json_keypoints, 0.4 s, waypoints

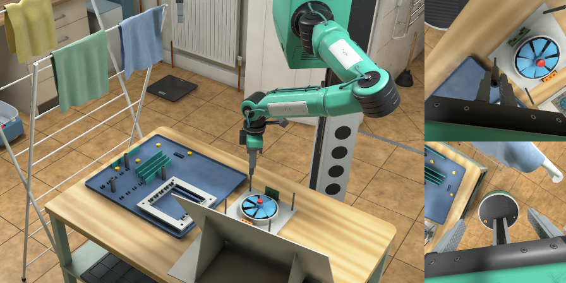R 500 -39 1297, 0 0 -100, 0 -100 0, 110. L 286 444 986, 0 0 -100, 7 100 0, 15. Base. Camera 503 1781 2018, -5 -82 -58, -100 6 1
{"right": {"points": [499.8, -38.4, 1417.0, 499.5, 26.4, 1296.8, 499.5, -103.6, 1297.1]}, "left": {"points": [285.5, 443.9, 1106.4, 287.1, 461.2, 986.4, 284.8, 426.6, 986.4]}, "base": [0.0, 0.0, 0.000]}

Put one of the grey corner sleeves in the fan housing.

{"right": {"points": [499.8, -38.5, 1416.9, 499.7, 26.4, 1296.8, 499.7, -103.6, 1297.0]}, "left": {"points": [285.3, 444.0, 1098.0, 286.9, 457.9, 978.0, 284.9, 430.0, 978.0]}, "base": [0.1, 0.1, 0.000]}
